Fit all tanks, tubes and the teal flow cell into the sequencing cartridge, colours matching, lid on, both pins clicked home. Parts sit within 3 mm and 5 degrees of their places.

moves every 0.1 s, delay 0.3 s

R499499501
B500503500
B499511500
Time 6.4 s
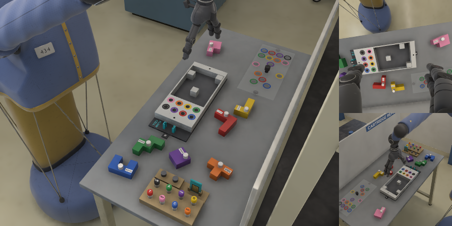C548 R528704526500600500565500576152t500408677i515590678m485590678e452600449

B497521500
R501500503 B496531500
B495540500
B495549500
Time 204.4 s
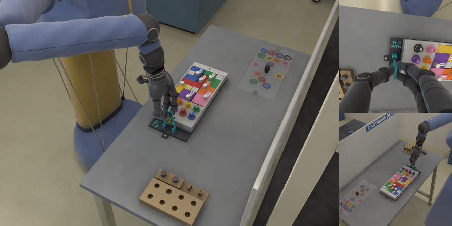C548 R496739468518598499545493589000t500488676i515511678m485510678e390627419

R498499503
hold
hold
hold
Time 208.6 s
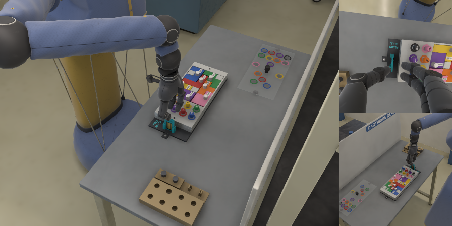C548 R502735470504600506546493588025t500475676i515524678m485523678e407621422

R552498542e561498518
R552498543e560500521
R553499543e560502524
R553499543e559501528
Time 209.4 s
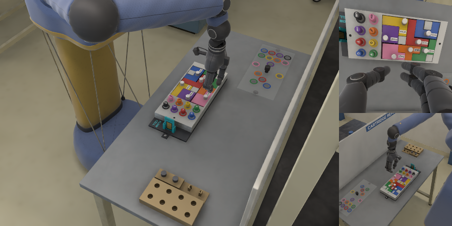C548 R546733504503600506546493588025t500475676i515524678m485523678e460618442

R553499542e550506541
R553499542e547505543
R553499542
R552499541
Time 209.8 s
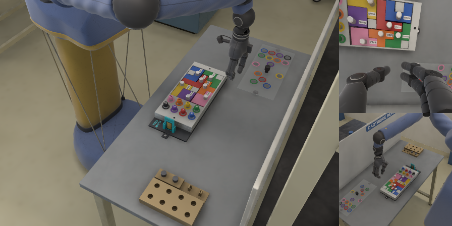C548 R566733520503600506547493588025t500475676i515524678m485523678e478619455

R549501539
R545504536e536509548
R539508530
R531512524
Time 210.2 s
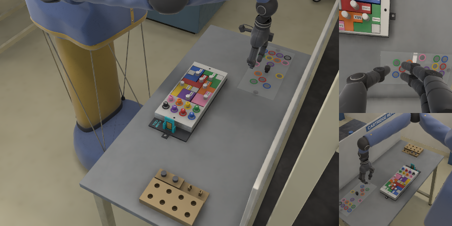C548 R592733540503600506547493588025t500475676i515524678m485523678e502622480

R518520514
R507525505
R500522499
R499514499
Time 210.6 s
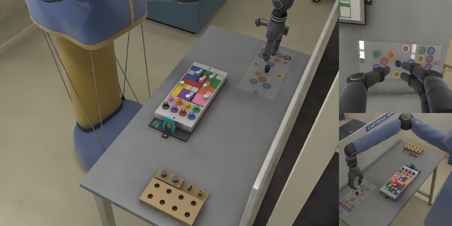C548 R607738552503600506547493588025t500475676i515524678m485523678e512627496

R499507500
hold
hold
hold
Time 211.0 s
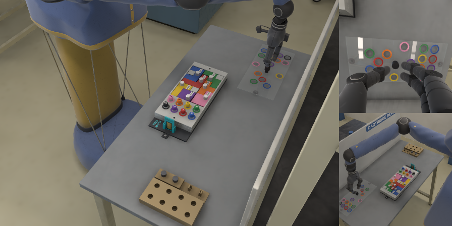C548 R608746553503600506547493588025t500475676i515524678m485523678e513631495

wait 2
R498499500
hold
R499499500
hold
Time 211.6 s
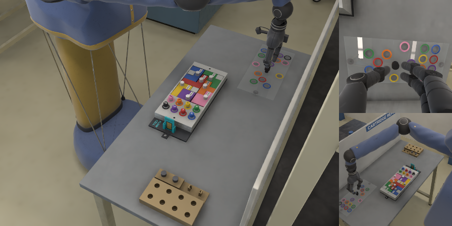C548 R608747553504600506547493588025t500475676i515524678m485523678e513632495

hold
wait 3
R499508501
R499518502499500501500e505511506
R500520502e506512508
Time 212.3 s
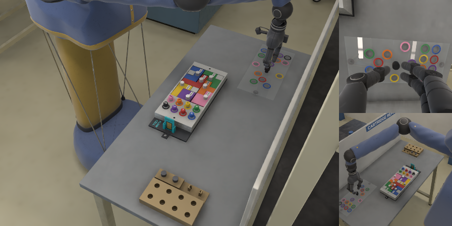C548 R608747552504600506547493588025t500475676i515524678m485523678e513632495

R500515502
R499508501
hold
hold
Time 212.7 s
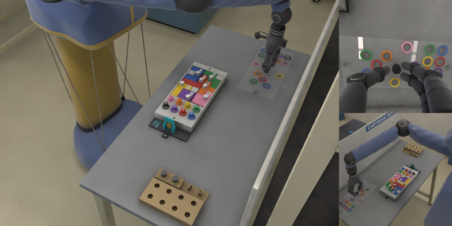C548 R608754553502600505547494588025t500475676i515524678m485523678e515636496

hold
hold
R500499501
R500499502
R500499502
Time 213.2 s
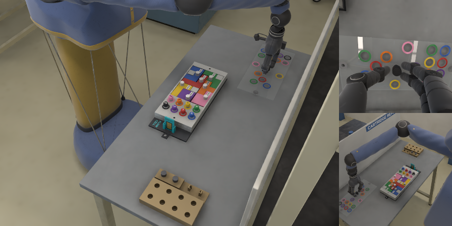C548 R608755553503600505547494588025t500475676i515524678m485523678e515636496

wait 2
Rt500503500i500496500m500496500
Rt500504500i500495500m500495500
Rt500504500i500495500m500495500
Rt500504500i500495500m500495500
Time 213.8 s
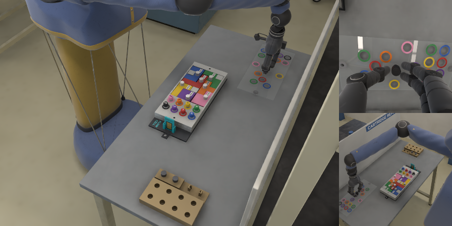C548 R608755553503600505547494588025t500476676i515523678m485523678e515637497

Rt500504500i500495500m500495500
Rt500499500i500495500m500495500
Ri500495500m500499500
Rt500505498i500497498m500496498
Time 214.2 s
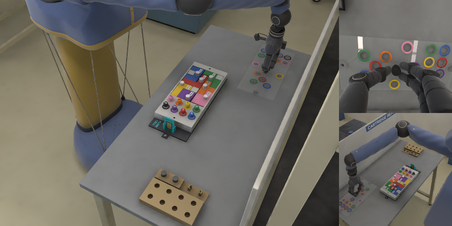C548 R608755553503600505547494588015t500480677i515517678m485517679e515637497

Rt500516494i500492496m500490495
Rt500523490i500487493m500484493
R499497501t500518493i500489496m500487495
R499487501
R500476501t500516494
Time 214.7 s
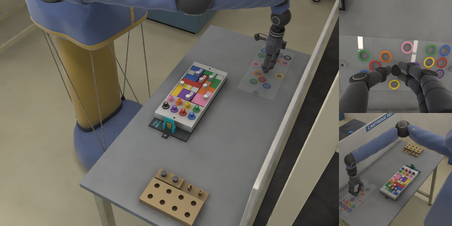C548 R608755553503600505547494588011t500481676i515514677m485515678e515637497

R500468501t500517493i500488495m500486494
R498465501i500487495m500485494
R497465500500498500500t500520491i500485494m500483493e496479501
R494468499500495500500t500522490i500483493m500481492e494478499
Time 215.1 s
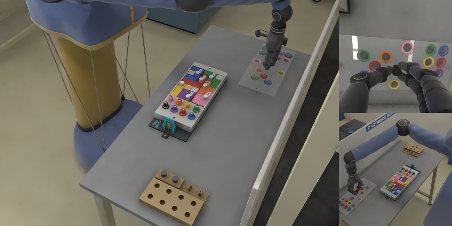C548 R608747553503600505547494588011t500482676i515515678m485516678e514632496

R487475495499487500500
R480483491499479500500
R474489489499473499500
R471494489499470499500
